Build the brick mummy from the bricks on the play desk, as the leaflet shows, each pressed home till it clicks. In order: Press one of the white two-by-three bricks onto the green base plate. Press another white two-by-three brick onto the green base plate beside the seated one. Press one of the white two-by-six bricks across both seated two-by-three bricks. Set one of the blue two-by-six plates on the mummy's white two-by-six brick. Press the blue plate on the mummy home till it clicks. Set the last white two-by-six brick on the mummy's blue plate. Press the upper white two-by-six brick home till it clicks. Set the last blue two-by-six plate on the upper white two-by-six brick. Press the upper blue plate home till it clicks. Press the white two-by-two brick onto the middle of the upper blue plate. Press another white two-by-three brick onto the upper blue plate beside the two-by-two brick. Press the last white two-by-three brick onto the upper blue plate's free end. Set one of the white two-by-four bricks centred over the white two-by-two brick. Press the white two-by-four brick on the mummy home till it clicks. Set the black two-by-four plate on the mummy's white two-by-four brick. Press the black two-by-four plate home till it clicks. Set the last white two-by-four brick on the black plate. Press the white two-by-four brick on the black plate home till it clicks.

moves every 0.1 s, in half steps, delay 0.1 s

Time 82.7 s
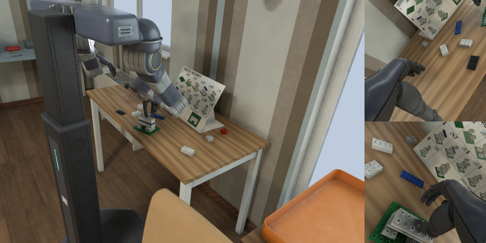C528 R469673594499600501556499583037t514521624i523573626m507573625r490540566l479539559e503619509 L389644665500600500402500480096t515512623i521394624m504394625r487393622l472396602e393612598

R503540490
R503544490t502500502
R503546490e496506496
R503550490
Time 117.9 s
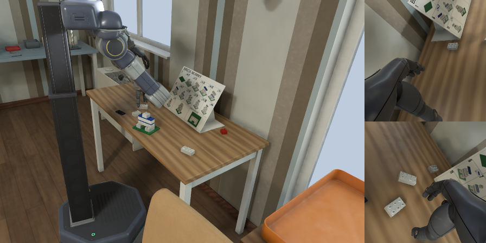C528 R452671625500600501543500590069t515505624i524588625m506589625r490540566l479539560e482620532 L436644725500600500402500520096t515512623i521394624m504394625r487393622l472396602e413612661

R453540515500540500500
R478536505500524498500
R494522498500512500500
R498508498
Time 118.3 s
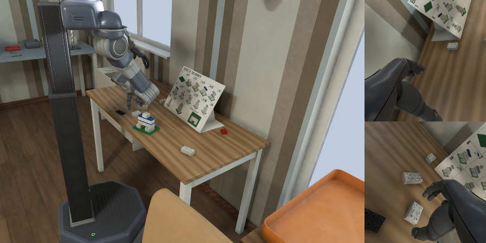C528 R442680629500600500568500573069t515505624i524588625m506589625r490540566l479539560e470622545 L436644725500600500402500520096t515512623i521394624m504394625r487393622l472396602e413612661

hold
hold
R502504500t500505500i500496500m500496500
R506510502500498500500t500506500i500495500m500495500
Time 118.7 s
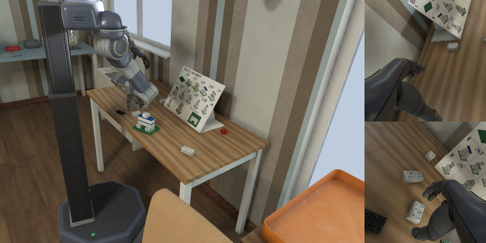C528 R442681629500600500570500572069t515505624i524588625m506589625r490540566l479539560e469622545 L436644725500600500402500520096t515512623i521394624m504394625r487393622l472396602e413612661

R508512504i500495500m500495500
R508514502t500508500i500496500m500496500l500501499
R504522502t500501500i500499500m500499500l500501500
R500532498500500498500
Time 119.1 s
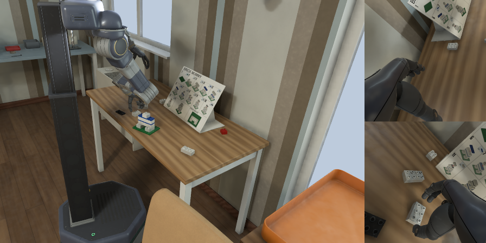C528 R444683630500600500569500572057t515511624i524583625m506583625r490540566l479539559e469622545 L436644725500600500402500520096t515512623i521394624m504394625r487393622l472396602e413612661

R498528498
R498518498
hold
hold
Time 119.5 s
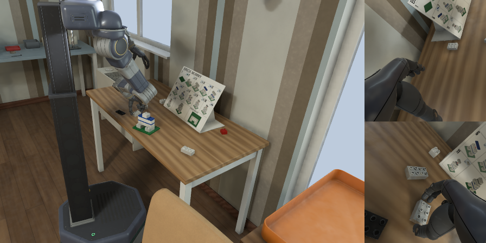C528 R444689630501600500569500572056t515511624i524583625m506583625r490540566l478540560e467622545 L436644725500600500402500520096t515512623i521394624m504394625r487393622l472396602e413612661

hold
Rt500508500i500491500m500491500
Rt500512500i500488500m500488500
Rt500511500i500488500m500488500
Rt500503499i500499499m500499499
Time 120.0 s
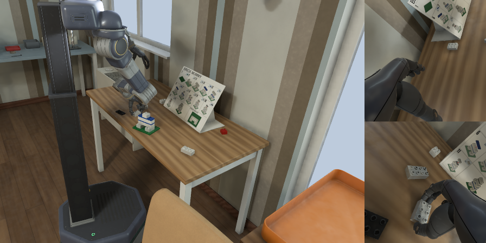C528 R444689630500600500569500572045t515516625i524576625m506576626r490540566l478540560e467622545 L436644725500600500402500520096t515512623i521394624m504394625r487393622l472396602e413612661

Rt501513498i499497499m500497498r500501498l501500498
Rt502522495i499493498m500493497r500500497
Rt502522495i499490498m499491497l501500497
Rt502523495i499487498m499488497r500500497
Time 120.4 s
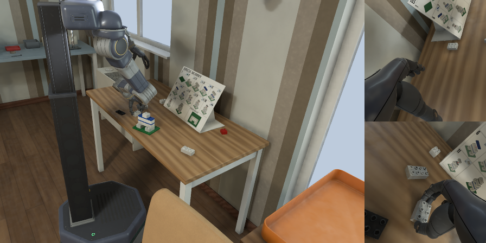C528 R444689630500600500569500572043t515518624i524576625m507576625r490541564l479540558e467622545 L436644725500600500402500520096t515512623i521394624m504394625r487393622l472396602e413612661

Rt501522495m499487497r500500497l500500498
Rr500500497l500500498
Rm500488497r500500497l500500498
R500484498
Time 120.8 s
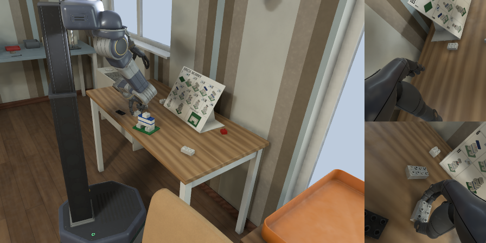C528 R444689630500600500569500572042t515518624i524575625m506575625r491540560l479540555e467622545 L436644725500600500402500520096t515512623i521394624m504394625r487393622l472396602e413612661

R500460498r500501497l500501498
R503434482500496500500e525496485
R511414457500492500500e536502460
R518410433500490500500r499501499l500501498e538508436
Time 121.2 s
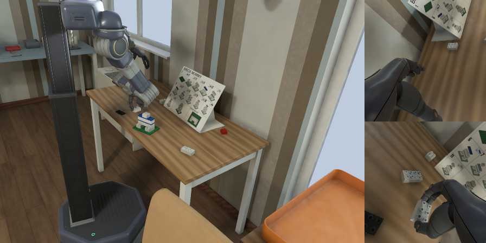C528 R445679628500600500568500574042t515518624i524575625m506575625r491541557l479541553e470622544 L436644725500600500402500520096t515512623i521394624m504394625r487393622l472396602e413612661

R523414417500486500500e535512422
R526428405500484500500e532512410
R528448398498484500500r500501499e526506397
R528466400498486500500e528494398
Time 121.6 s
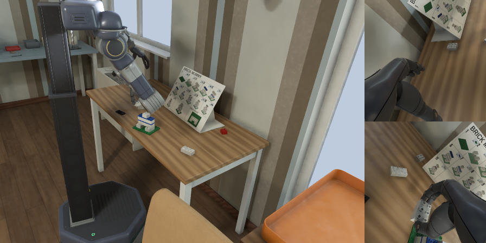C528 R450662610500600501560499580042t515518624i524575625m506575625r490542557l478542551e478624527 L436644725500600500402500520096t515512623i521394624m504394625r487393622l472396602e413612661

R526486405498488500500e536482406
R521506423498492500500e535474424
R511522453498496500500
R503526478498498500500
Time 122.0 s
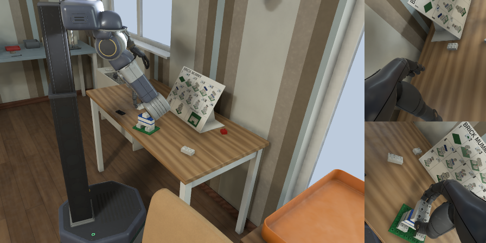C528 R455660592500600501554499584042t515518624i524575625m506575625r490542556l478542551e485621506 L436644725500600500402500520096t515512623i521394624m504394625r487393622l472396602e413612662

R500516492498498500500
hold
hold
hold
R500506498504502498500
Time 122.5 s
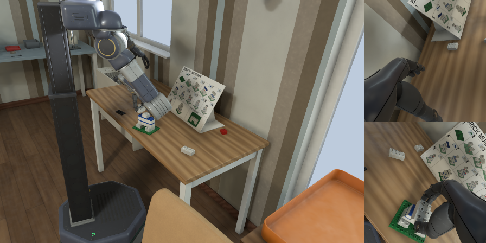C528 R456663591500600500553500585042t515518624i524575625m506575625r490542556l478542551e486620503 L436644725500600500402500520096t515512623i521394624m504394625r487393622l472396602e413612662

R500514500506502498500
R498518498
R500518498
R502516496
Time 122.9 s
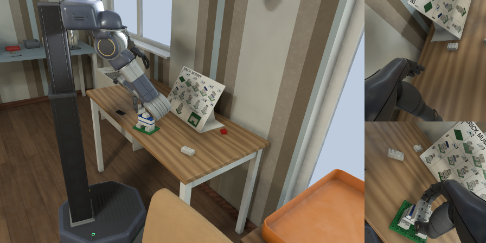C528 R456666591501600502554498584042t515518624i524575625m506575625r490542556l478542551e486620502 L436644725500600500402500520096t515512623i521394624m504394625r487393622l472396602e413612661

R504510494
R502508496
R500510498
R498508498
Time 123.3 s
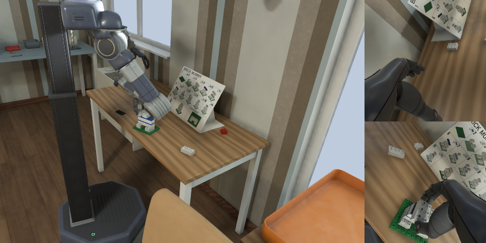C528 R456669591501600502554498584042t515518624i524575625m506575625r490542556l478542551e486619501 L436644725500600500402500520096t515512623i521394624m504394625r487393622l472396602e413612661

R500504496
hold
hold
R500506498498500500500t502527493i499486497m499487496r500501500
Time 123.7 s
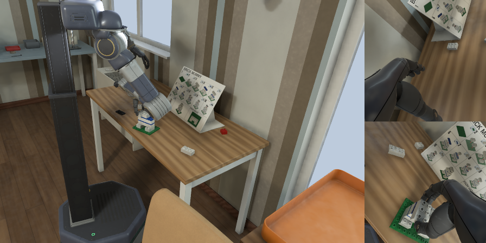C528 R456670591501600502554498584042t515518624i524575625m506575625r490542556l478542551e486619501 L436644725500600500402500520096t515512623i521394624m504394625r487393622l472396602e413612662

R500512498496500502500t502533490i498483496m499484495
R500516496496500504500t502534490
R500520496496500504500i498483496m500484495
hold
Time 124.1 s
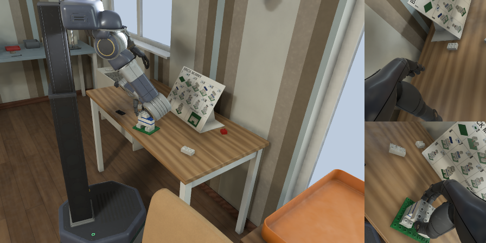C528 R456671591499600501554499584041t515518624i523575625m506575625r490543556l478542551e486619501 L436644725500600500402500520096t515512623i521394624m504394625r487393622l472396602e413612661

hold
R500510496500500498500t502526494i499487498m500488497
R500506496502500496500t501509498i500496499m500496499
R498502496t500499500i500501500m500501500
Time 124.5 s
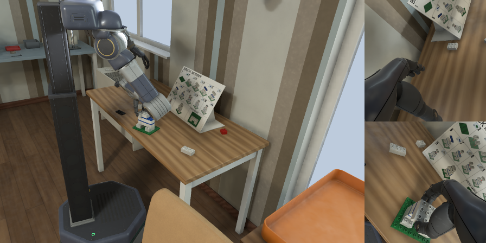C528 R456671591499600501554500584041t515518624i523575625m506574625r490543556l478542551e486620501 L436644725500600500402500520096t515512623i521394624m504394625r487393622l472396602e413612662

R498500496502500498500t500498500i500502500m500502500
R498498498t500497500i500503500m500503500
Rt500496500i500504500m500504500
Rt500496500i500504500m500504500r500498503l500500503
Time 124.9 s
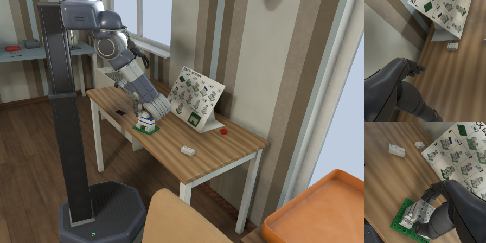C528 R456671591501600502554498584047t515515624i523577625m506577625r490543556l478542551e486620501 L436644725500600500402500520096t515512623i521394624m504394625r487393622l472396602e413612662

Rt500498500i500502500m500502500r500497504l500499503
Rr500499505l501498506
R500500498r500499503l500499503
Rl500500503
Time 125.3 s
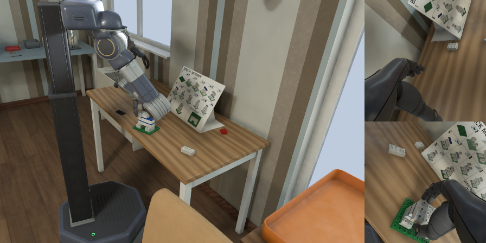C528 R456670591501600502554498584053t515512624i524581625m506581625r490541560l478540554e486620501 L436644725500600500402500520096t515512623i521394624m504394625r487393622l472396602e413612662

Rr500500502l500500502
Rr500500502
Rt500501500r500500502 Lr500502500
Rr500500502l500500501 Li501500500m501500500r500520501l501508504
Rr500500502 Li502500500r501551487l503537506
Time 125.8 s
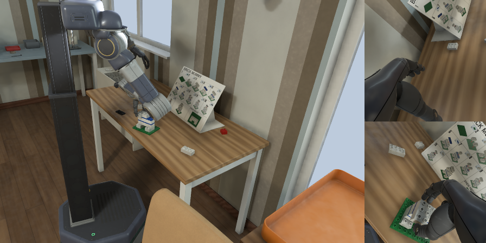C528 R456671591501600502554498584053t515512624i524581625m506581625r490540563l478540558e486620501 L436644725500600500402500520096t515512623i521394624m504394625r487394622l472396602e413612661

Rr500500502 Li502500500m502500500r502562458l507561486
Rl501499501 Lr502542447l506554460
Lr502516462l505527456
Lr501502486l501504474
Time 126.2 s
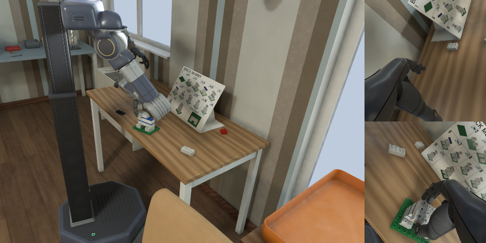C528 R457671591501600502554498584053t515513624i524581625m506581625r490540566l478540559e486620501 L436644725500600500402500520096t515512623i523394624m506394625r489459584l478457590e413612662

Lr500500498l500500491
R498494498 L502500496t500496501i501507501m500504500r500499496l500499494
R500472496 L515506483500494500500t500488501i501515501m500512500
R509446491 L532516466500488500500i500514501m500512500
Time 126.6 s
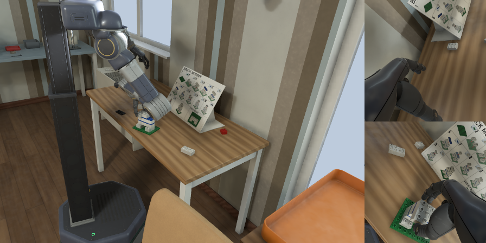C528 R456670591501600502554498584053t515513624i524581625m506581625r490540566l479539560e486620501 L436644725500600500402500520096t515511623i523396625m506395625r490460569l479461562e413612661

R536430470 L553532445500478500500t500488500i500504500m500512500
R561424452 L570546432500470500500t500495500i500503500m500505500
R576424438 L579554425500462500500t500498500i500499500m501500500
R580424435498500500500e539418418 L579554423502458500500t500492501i500505500m500503500r500500499
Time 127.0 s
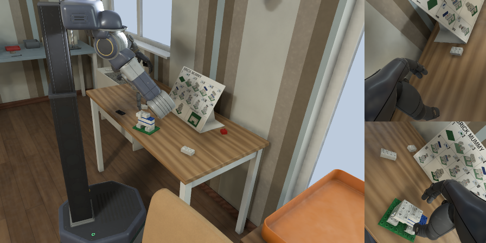C528 R464656586501600502554498584053t515513624i524581625m506581625r490540566l479539560e491613495 L447651715500600500400500504074t515497624i524408626m506409625r490460566l479461559e418622648

R580424437 L577556423502456500500t500498500i500502500m500503500r499500500
R580426439 L577556425500454498500t500493500i500503500m500504500r500500499
R580426437498500500500 L577556427500456498500t500502500i500499500m500501500r500500501
R580426437 L576554428500460500500
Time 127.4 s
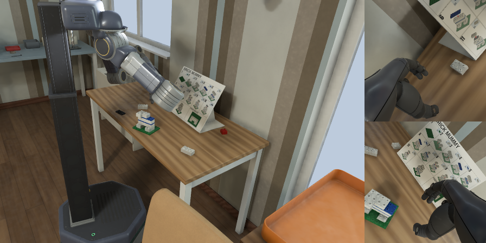C528 R482640572501600502554498584053t515513624i524581625m506581625r490540566l479539560e497595475 L465664699500600500404500471066t515493625i524412626m506411625r490460566l479461559e416632624

R580428439498500502500 L568550436500468500500
R578430441e462402428 L553546449500476498500
R569436446 L532542468500484498500
R557444455 L513538487500490498500
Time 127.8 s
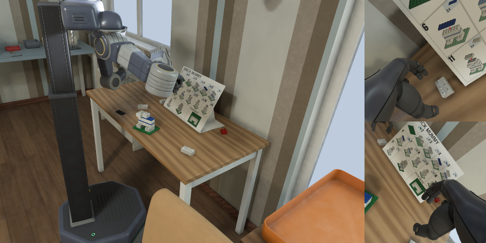C528 R500624558500600500554499584053t515513624i524581625m506581625r490540566l479539560e491573457 L480675685499600500414500449069t515495625i524411626m506412625r490460566l479461559e410635613

R542460466 L502524496
R528474476
R515488487
R502496496
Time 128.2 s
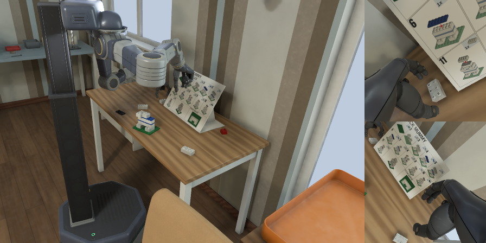C528 R511614551500600501554499584053t515513624i524581625m506581625r490540566l479539560e484565450 L482680683500600500416500445069t515495625i524411626m506412625r490460566l479461559e409636612

hold
hold
hold
hold
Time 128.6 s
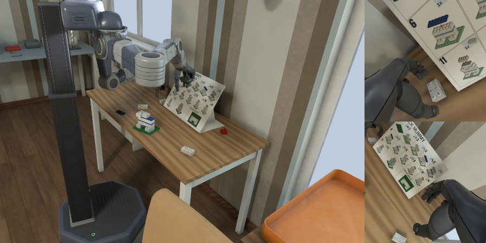C528 R511614550500600500554500584053t515513624i524581625m506581625r490540566l479539560e483565450 L482680683500600500416500445069t515495625i524411626m506412625r490460566l479461559e409636612

hold
R496502502
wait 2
R498498500
hold
L500502502t500497500i500504500m500505500
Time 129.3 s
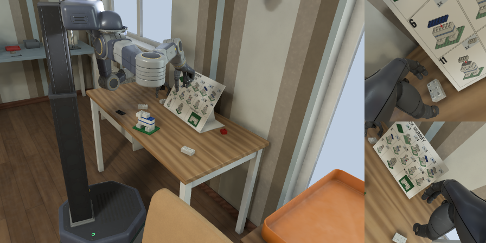C528 R511614550500600500554500584053t515513624i524581625m506581625r490540566l479539560e484565450 L482680683500600500416500445069t515495625i524411626m506412625r490460566l479461559e409636612

L504508502
L508512502i500504500
L508514502t500497500i500504500m500502500
L506520502t500497500
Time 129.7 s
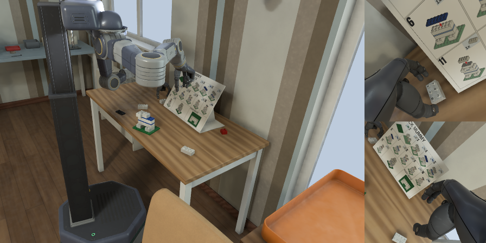C528 R511614550500600500554500584053t515513624i524581625m506581625r490540566l479539560e484565450 L483682684500600500416500445062t515492625i524415626m506416625r490460566l479461559e410635613

L502530502i500501500m500503500r500500499
L498532500t500488499i499506500m500507499r500500497l500500498
L496522500500500500500t500498500i500502500m500501500r500500499l500501500
L496512500t500502500i500499500m500497500r500500501l500500501
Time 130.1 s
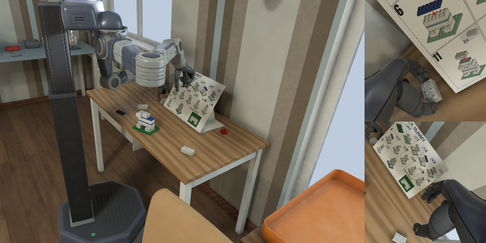C528 R511614550500600500554500584053t515513624i524581625m506581625r490540566l479539560e484565450 L484689684500600500416500445049t515485625i523420626m506421625r490460565l479461558e410635613

L498504500t500505500
Lm500498500
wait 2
Lt500491500i500508500m500508500
Lt500488500i500512500m500512500
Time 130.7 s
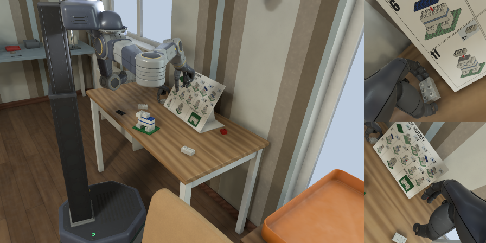C528 R511614550500600500554500584053t515513624i524581625m506581625r490540566l479539560e484565450 L484690684500600500416500445057t515489624i524417626m506417625r490460566l478461560e410635613

Lt500488500i500512500m500512500
Lt500495499i500501499m500501499r500500499l501500499
Lt501485497i499503499m500503498r500500497l501500497
Lt502476494i499507498m500507497
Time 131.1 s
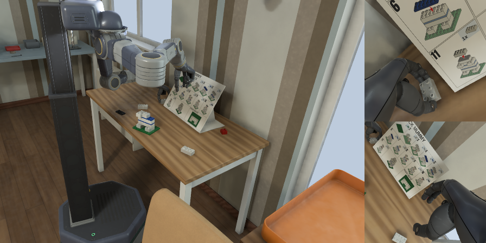C528 R511614550500600500554500584053t515513624i524581625m506581625r490540566l479539560e484565450 L484689684500600500416500445044t515484625i524425626m506425626r490460566l479461560e410635613

Li499510498m499510497r500500497l501500497
Lt502478495i499514498m499513497r500500497l501500498
Lr500500497l500500498
Lt501478495r500500497l500500498
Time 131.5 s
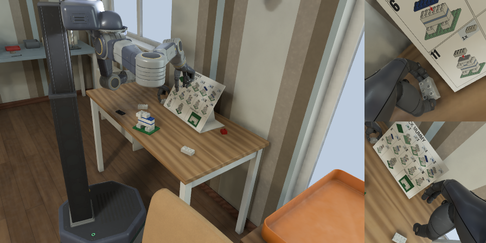C528 R511614550500600500554500584053t515513624i524581625m506581625r490540566l479539560e484565450 L484690684500600500416500445042t516480624i524423625m506423625r490460562l479461556e410635613

Lr500500497l500500498
L498486500
L498460500i499512498r500499497l500499498
L494434492500496500500
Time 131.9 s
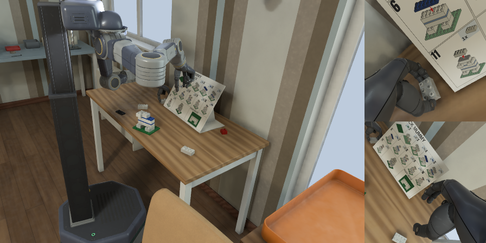C528 R511614550500600500554500584053t515513624i524581625m506581625r490540566l479539560e484565450 L484689684500600500416500445042t515481624i524424626m506424625r490460559l479460554e410635613

L487416475500490500500
L473422448500486500500r499499499l500499499
L457444419500482500500
L446466401500478502500
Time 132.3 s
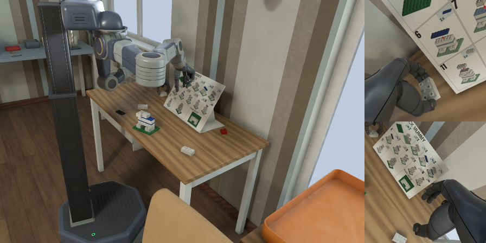C528 R511614550500600500554500584053t515513624i524581625m506581625r490540566l479539560e484565450 L481673678500600500420501440042t515481624i524424626m506424625r490459557l478459552e405636610

L444480392498476502500r500498499l500499499
L449486391498476500500
L453488389500478500500
L461488385500478500500
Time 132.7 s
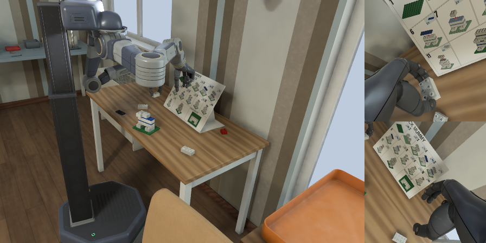C528 R511614550500600500554500584053t515513624i524581625m506581625r490540566l479539560e484565450 L470667656500600500431500427042t515481624i524424626m506424625r490457556l478458551e384635602

L469488382498480500500
L479488379498484500500
L491490377500490502500
L501490378500496502500
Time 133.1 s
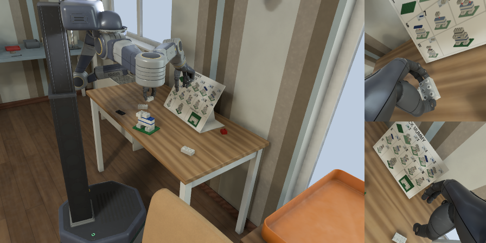C528 R511614550500600500554500584053t515513624i524581625m506581625r490540566l479539560e484565450 L464664630501600500443501418042t515481624i524424626m506424625r490457556l478458551e371631603

L509488380
L515488381
L519490381
L519492391
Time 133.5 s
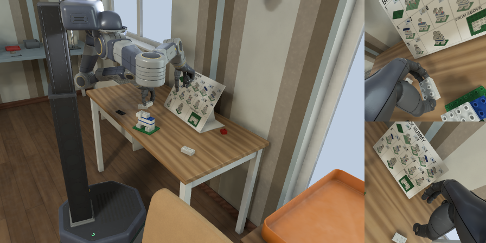C528 R511614550500600500554500584053t515513624i524581625m506581625r490540566l479539560e484565451 L466662604500600501444501417042t515481624i524424626m506424625r490457556l478458551e380634609

L518494405
L512504431
L506518460
L501520482498500500500
